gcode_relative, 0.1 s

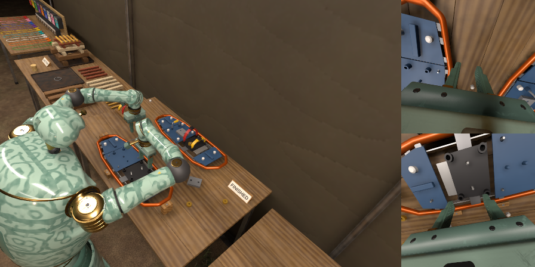R 483 -54 922, 0 1 -100, 12 99 1, 64. L 608 186 915, -1 0 -100, 99 -13 -1, 33. Base. Camera -77 -744 1829, 64 45 -62, 65 -75 12

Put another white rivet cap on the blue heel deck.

T1 G91 G1 X3.8 Y-21.1 Z4.3 A-0.1 B0.1 C0.0 S63.9
T2 G91 G1 X5.0 Y-21.7 Z-5.0 A-0.1 B-0.1 C0.0 S32.5
